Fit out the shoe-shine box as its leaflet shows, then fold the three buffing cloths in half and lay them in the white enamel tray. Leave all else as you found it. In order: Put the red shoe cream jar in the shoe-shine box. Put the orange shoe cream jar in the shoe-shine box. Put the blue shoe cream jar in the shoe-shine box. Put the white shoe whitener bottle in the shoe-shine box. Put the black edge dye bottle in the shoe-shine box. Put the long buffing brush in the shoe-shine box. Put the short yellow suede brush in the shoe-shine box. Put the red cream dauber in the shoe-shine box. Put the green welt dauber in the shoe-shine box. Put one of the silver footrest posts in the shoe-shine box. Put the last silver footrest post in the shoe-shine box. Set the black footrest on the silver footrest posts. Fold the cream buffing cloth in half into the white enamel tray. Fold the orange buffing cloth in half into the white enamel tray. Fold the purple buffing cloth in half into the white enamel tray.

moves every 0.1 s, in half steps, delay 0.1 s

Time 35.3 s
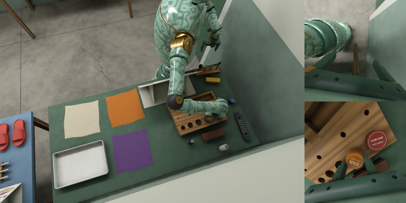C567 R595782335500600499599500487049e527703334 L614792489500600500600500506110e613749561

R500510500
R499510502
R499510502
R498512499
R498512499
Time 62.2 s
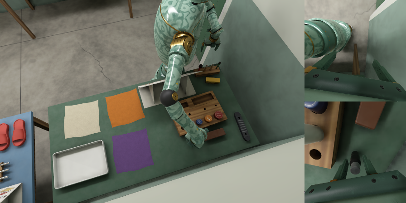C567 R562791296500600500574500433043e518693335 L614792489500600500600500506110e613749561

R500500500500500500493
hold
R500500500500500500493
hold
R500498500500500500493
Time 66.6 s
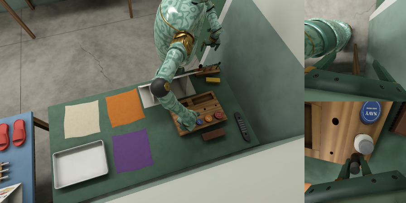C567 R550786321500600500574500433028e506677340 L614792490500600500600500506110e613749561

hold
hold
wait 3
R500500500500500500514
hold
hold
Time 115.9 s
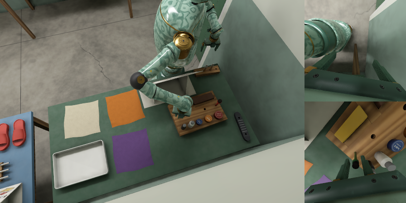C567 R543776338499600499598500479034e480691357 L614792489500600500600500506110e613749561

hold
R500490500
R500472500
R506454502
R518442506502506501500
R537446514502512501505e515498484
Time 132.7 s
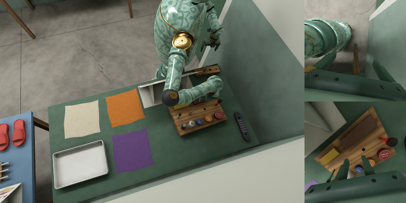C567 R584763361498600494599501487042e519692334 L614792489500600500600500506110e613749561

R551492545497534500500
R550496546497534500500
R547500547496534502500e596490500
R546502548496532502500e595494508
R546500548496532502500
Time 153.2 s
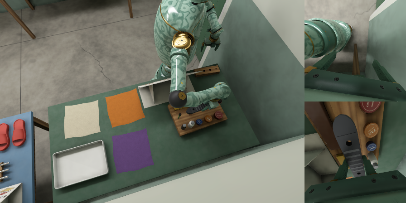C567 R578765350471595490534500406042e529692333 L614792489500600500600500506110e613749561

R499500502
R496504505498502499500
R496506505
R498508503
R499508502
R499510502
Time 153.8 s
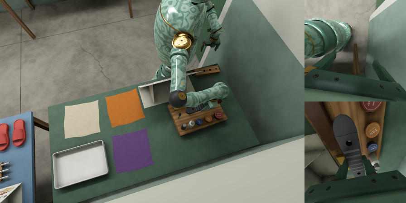C567 R578767350472595490533500406042e529692333 L614792489500600500600500506110e613749561

R499510502
R500510500
R500508500
R500508500
R499510502
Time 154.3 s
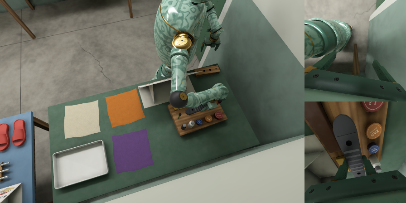C567 R577770350471595490533500406042e530693333 L614792489500600500600500506110e613749561

R499510502
R499510502
R500508500
R500498500
hold
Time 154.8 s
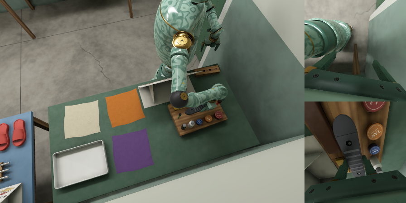C567 R577772350472595489533499406042e530693333 L614792490500600500600500506110e613749561

hold
hold
hold
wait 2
R499500502
R499502502
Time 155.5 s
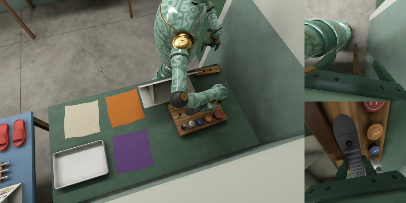C567 R578772350472595489533499406042e530693333 L614792489500600500600500506110e613749561

R499506502
R500508500
R498510499
R498512499
R498516499
R501498498500500500500
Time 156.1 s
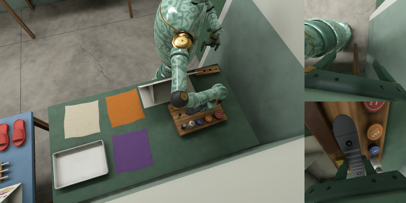C567 R578772350472595489533499406042e531693333 L614792490500600500600500506110e613749561

R498498499
hold
hold
hold
hold
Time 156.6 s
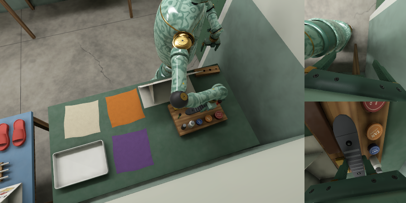C567 R578772350472595489533499406042e530693333 L614792489500600500600500506110e613749561

R500500500502500501523
R499500502
hold
hold
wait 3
R500490500
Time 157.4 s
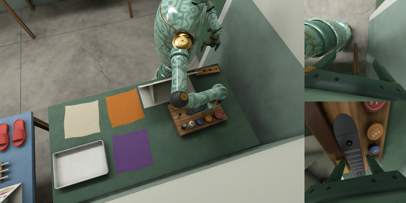C567 R577772350471595490533500406065e530693333 L614792489500600500600500506110e613749561

R500474500
R502456501
R503442502
R503434502
R504432501
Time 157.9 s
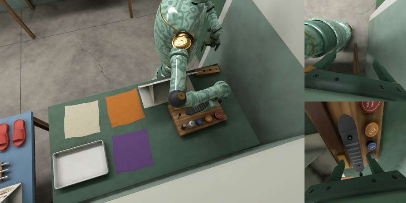C567 R578762351472595490533500406065e528692333 L614792489500600500600500506110e613749561

R503444500
R500458500
R500476500
hold
hold
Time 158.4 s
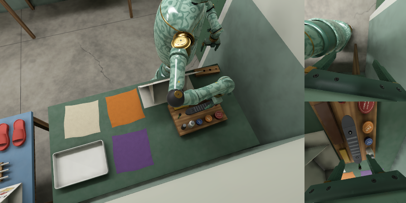C567 R578751351472595490533500406065e526690333 L614792489500600500600500506110e613749561

hold
R499498502
R500498503
R505500506504498498500
R509502512507496498500
R511500519509496495500
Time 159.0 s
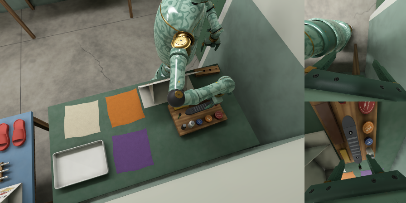C567 R579751351472595491533501406065e527690333 L614792489500600500600500506110e613749561

R516500525513494493500
R518500532516494492500
R524498538520494490500
R529496548524492488500
R534492554528492486500
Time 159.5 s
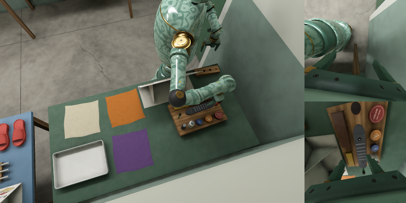C567 R583751358477597501538510408065e528690333 L614792489500600500600500506110e613749561

R535488562531494483500e510492497
R539482570535496481500e508492499
R543476579539498479500e511492499
R548468585544502479500e511494499
R553456589547506478500e513494500
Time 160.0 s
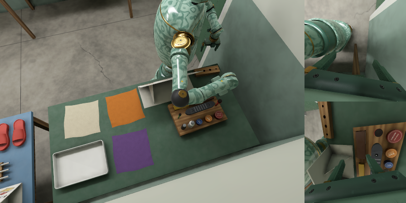C567 R593748375490596528546529416065e532688332 L614792489500600500600500506110e613749561

R556444591550508478500e514494498
R560432592553512477500e514494498
R565420590554518479500e516494499
R568408582556524480500e511494499
R572398573559528482500e511496499
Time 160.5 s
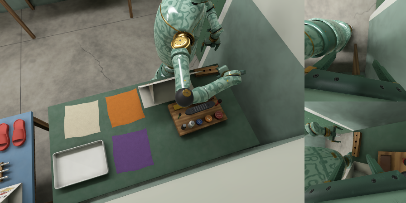C567 R607733399510575565548554431065e537686332 L614792489500600500600500506110e613749561

R578392560562534485500e516496499
R583388543561540489500e517494501
R585386527559544495500e517492501
R588390510558548500500e516494499
R590402491556552505500e520494500
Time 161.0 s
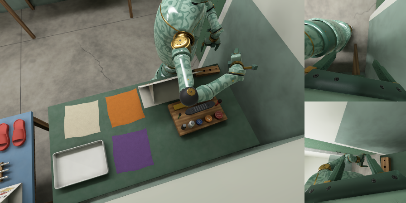C567 R627706413540532586536581453065e542684333 L614792489500600500600500506110e613749561

R591418474554554511500e520494500
R587434459551556516500e518494499
R583456448547558524500
R574478440544558531500
R563500438539556538500e520492503
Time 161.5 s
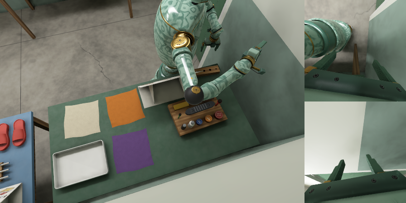C567 R650686407575504566509598484065e547682333 L614792489500600500600500506110e613749561

R552522436534554541500e519494505
R536544440527550546500e519494505
R520558447524548551500e519490505
R503568457519542555500e521490506
R486574466515538557500e521492506
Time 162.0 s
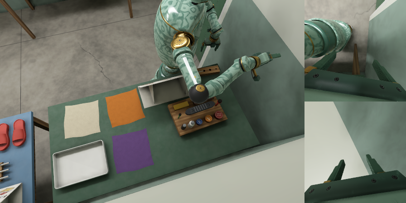C567 R662693392592523530471594517065e552680334 L614792489500600500600500506110e613749561

R471578475510532559500e522492507
R457576484508528559500e520486507
R446570491503522558500e520484507
R438564498500516558500e522492507
R432554503497512556500e521492506
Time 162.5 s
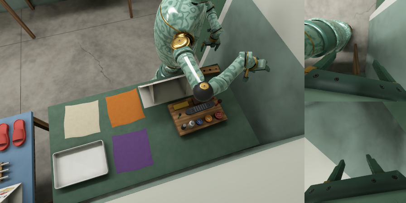C567 R655712386575565510437568538065e557677336 L614792489500600500600500506110e613750561

R427546507497508553500e518490506
R425536508497504550500e515486507
R428528508496500548500e515488507
R431520508495496542500e517494508
R437512507495494539500e514494505
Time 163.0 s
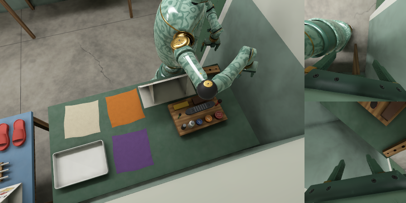C567 R637724387540592504415535541065e561675337 L614792489500600500600500506110e612749561

R441506508496494535500e514494505
R448504505494494531500e512496504
R454500505495492526500
R462498504497492523500
R468496503498494519500
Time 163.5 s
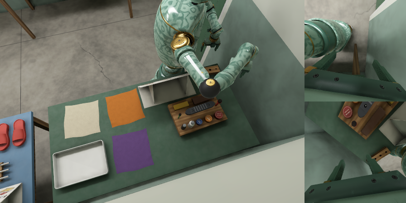C567 R622726389512599501407511534065e563674338 L614792489500600500600500506110e613750561

R476498502497496513500e506498502
R483498502498496509500e504502501
R489498501500498507500e504502501
hold
hold
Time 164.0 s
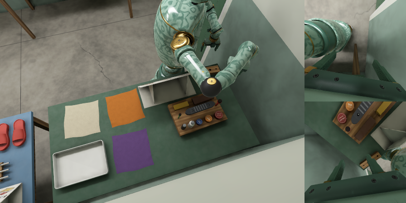C567 R617726389501600500405500530065e564673339 L614792489500600500600500506110e613749561

hold
B498500500
B491500500
B480500500
B466499500
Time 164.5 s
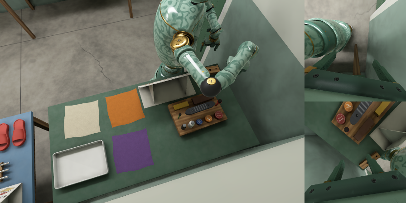C567 R615726389499600500405499531065e563673339 L613792490499600500600501506110e611749561

B454499499
B445499499
B439499499
B435499500
B434499499
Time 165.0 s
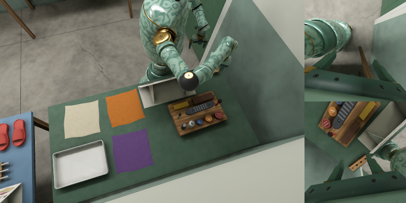C567 R589726397500600500405500531065e540673346 L587792498500600500600500505110e588749568

B437499499
B443499499
B451499500
B462499500
B474499500
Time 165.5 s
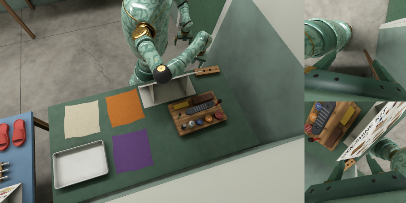C567 R560725406500600500405500531065e510673355 L558792506500600500600500505110e559749577

hold
B496498497
B497495492
B494491487
B492487481
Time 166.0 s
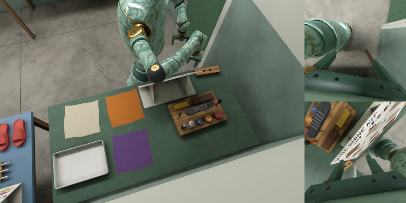C567 R554726405500600500405500532065e502673356 L554792505500600500600500504110e553749577

B490482475
B487478469
B485475463
B482472458
B480468454
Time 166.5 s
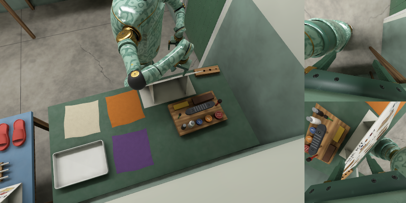C567 R534726390500600500409500542065e480673348 L545792490500600500600500493110e552749563

B478465450
B476463446
B474461443
B473459441
B472458438
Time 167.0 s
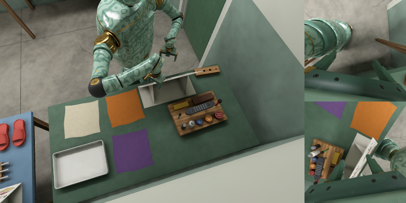C567 R496726369500600500419500559065e436673338 L525792465500600500597500474110e547749536

B471457436
B471456436
B471455435
B471456435
B471457436
